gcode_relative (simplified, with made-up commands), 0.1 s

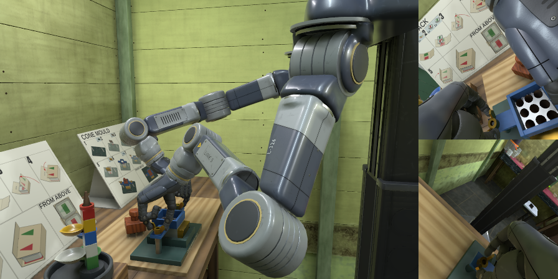R 436 -22 98, 0 0 -100, -99 -15 0, 12, tips 15 28 124, 15 65 125, 6 44 74, -10 40 66, -21 39 60. L 438 128 98, 0 0 -100, -99 -14 0, 11, tips 15 -28 124, 15 -65 125, 6 -43 74, -10 -40 66, -21 -39 60. Base. Camera 166 764 427, 21 -96 -18, -98 -22 -1

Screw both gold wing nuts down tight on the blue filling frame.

T1 G91 G1 X0.3 Y0.0 Z-0.7 A0.0 B0.0 C-6.3 S11.5
T2 G91 G1 X0.0 Y0.0 Z0.0 A0.2 B-0.4 C-6.4 S11.1
